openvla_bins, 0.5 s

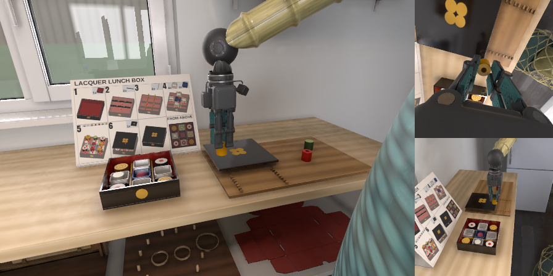R 39 3 630, 4 93 36, 25 34 -91, 25. Base. Camera 356, -3 -93 -36

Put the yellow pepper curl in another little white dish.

38 131 128 128 128 128 52 128 128 128
